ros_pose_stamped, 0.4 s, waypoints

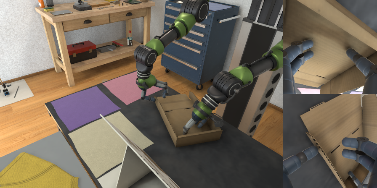R 480 -79 41, -49 34 -80, -65 47 59, 40, tips 0 -29 130, 12 28 131, -12 28 131. L 466 134 22, 3 -25 -97, 99 15 -1, 63, tips 0 41 145, 12 -39 146, -12 -39 146. Base. Camera 962 540 617, -43 -70 -58, -86 51 1
right_pose: {position: {x: 0.4799, y: -0.0788, z: 0.0410}, orientation: {x: 0.432, y: -0.846, z: -0.278, w: 0.145}}
right_gripper: {position: 0.0403}
right_thumb: {thumb_x: 0.0000, thumb_y: -0.0291, thumb_z: 0.1296}
right_index: {index_x: 0.0115, index_y: 0.0284, index_z: 0.1308}
right_middle: {middle_x: -0.0115, middle_y: 0.0282, middle_z: 0.1308}
left_pose: {position: {x: 0.4664, y: 0.1345, z: 0.0221}, orientation: {x: 0.647, y: 0.751, z: -0.087, w: 0.096}}
left_gripper: {position: 0.0629}
left_thumb: {thumb_x: 0.0000, thumb_y: 0.0409, thumb_z: 0.1454}
left_index: {index_x: 0.0115, index_y: -0.0390, index_z: 0.1458}
left_middle: {middle_x: -0.0115, middle_y: -0.0392, middle_z: 0.1463}
base: {forward: 0.0000, left: 0.0000, turn_left: 0.000}

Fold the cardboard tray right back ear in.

right_pose: {position: {x: 0.4795, y: -0.0789, z: 0.0412}, orientation: {x: 0.432, y: -0.845, z: -0.278, w: 0.145}}
right_gripper: {position: 0.0404}
right_thumb: {thumb_x: 0.0000, thumb_y: -0.0293, thumb_z: 0.1301}
right_index: {index_x: 0.0115, index_y: 0.0283, index_z: 0.1312}
right_middle: {middle_x: -0.0115, middle_y: 0.0281, middle_z: 0.1309}
left_pose: {position: {x: 0.4641, y: 0.1338, z: 0.0097}, orientation: {x: 0.647, y: 0.751, z: -0.085, w: 0.098}}
left_gripper: {position: 0.0658}
left_thumb: {thumb_x: 0.0000, thumb_y: 0.0404, thumb_z: 0.1457}
left_index: {index_x: 0.0115, index_y: -0.0433, index_z: 0.1474}
left_middle: {middle_x: -0.0115, middle_y: -0.0396, middle_z: 0.1463}
